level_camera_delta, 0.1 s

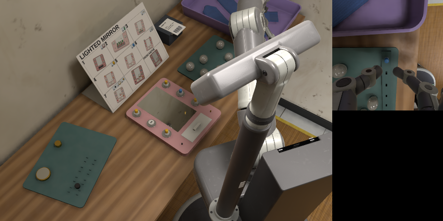R 392 1169 1224, 4 100 -4, 74 -6 -67, 21, tips 0 -23 176, 30 124 158, 0 21 178, -30 124 157. Base. Camera 1270, 0 81 58, 100 0 0

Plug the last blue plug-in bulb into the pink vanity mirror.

R500533500501499499499t500500500i500501499m500500500r500500500
